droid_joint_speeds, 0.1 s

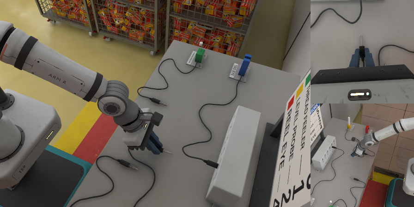R joints -16 17 109 -13 25 21, 627 141 48, 50 5 -86, 9 -100 0, 13. Torso joints 343. Base. Camera 755 -172 709, -24 56 -80, 92 40 0

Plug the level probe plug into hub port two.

[-0.30, 0.26, -0.70, -0.22, 0.55, 0.57, 1.00, -0.001, 0.000, 0.000, 0.00]
